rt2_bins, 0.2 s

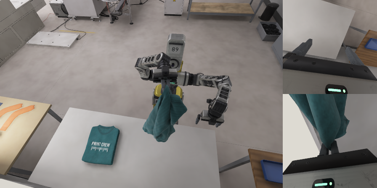R 556 -21 885, 98 18 -1, -18 98 0, 8. L 496 253 529, 0 0 -100, 0 100 0, 110. Base. Camera 940 -22 1391, -57 -17 -81, -20 98 -6

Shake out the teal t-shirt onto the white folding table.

0 128 128 126 128 128 128 245 128 128 128 128 128 128 0 128 128 128
